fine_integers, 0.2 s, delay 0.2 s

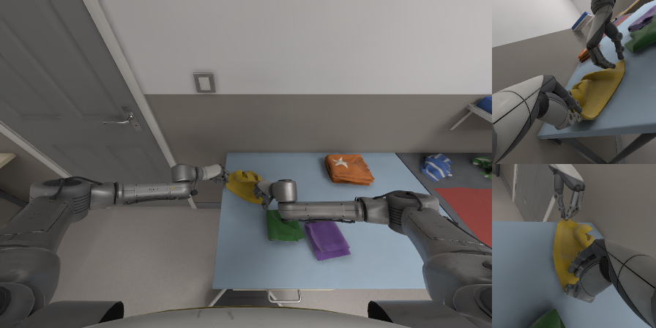R 543 -75 789, 0 0 -100, 86 51 0, 23, tips 15 31 134, 25 70 135, 6 70 136, -12 70 131. L 640 111 805, 24 -30 -92, -39 84 -38, 0, tips 17 -43 135, 26 -59 136, 7 -56 136, -11 -51 131. Base. Head 0 48. Camera 135 0 1498, 67 0 -75, 0 -100 0
54279,-7472,78883,15479,27318,-49,2254,1538,3108,13384,2526,6972,13504,599,6992,13553,-1152,7033,13135,64048,11112,80465,-6521,28541,-5321,0,1731,-4340,13473,2552,-5922,13628,697,-5627,13573,-1138,-5117,13108,0,0,0,-12,8371

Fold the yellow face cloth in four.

54265,-7461,78481,15453,27437,-264,2202,1569,3109,13359,2515,6960,13471,594,7032,13528,-1149,7071,13143,63969,11024,80443,-6508,28542,-5340,0,1924,-6457,12636,2243,-4544,13086,605,-4977,13252,-1140,-5166,13080,5,3,2,-5,8368
